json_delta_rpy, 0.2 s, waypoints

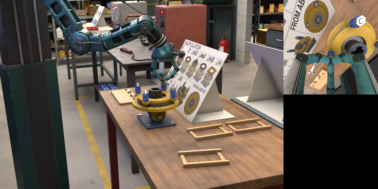R 421 340 147, 0 1 -100, -37 -93 -1, 7, tips 0 -12 135, 10 6 135, -10 6 135. Base. Camera 1456 -641 529, -74 61 -29, 65 76 -4

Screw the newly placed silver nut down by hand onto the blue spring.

{"arm": {"position": {"x": -0.8, "y": 0.9, "z": 4.2}, "rotation": {"roll": -0.3, "pitch": 0.0, "yaw": 3.7}, "grip": 0.08, "thumb": {"thumb_x": 0.0, "thumb_y": -2.3, "thumb_z": 3.6}, "index": {"index_x": 2.4, "index_y": 1.5, "index_z": 3.0}, "middle": {"middle_x": -2.1, "middle_y": 1.1, "middle_z": 2.9}}, "base": {"forward": -0.7, "left": 0.0, "turn_left": 0.0}}
